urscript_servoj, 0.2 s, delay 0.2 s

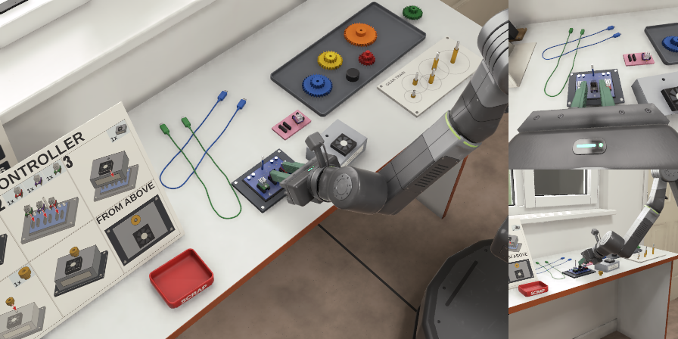R joints -49 46 100 -92 44 -43, 561 337 804, 81 -14 -57, -17 -98 0, 22. Torso joints 305. Camera 64 1062 1980, 37 -47 -80, -79 -61 0
servoj([-0.8487, 0.7947, 1.7476, -1.6130, 0.7747, -0.7547])
rq_move(204)
set_torso([0.305])

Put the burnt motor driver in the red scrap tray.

servoj([-0.8132, 0.8270, 1.7240, -1.6552, 0.7546, -0.7392])
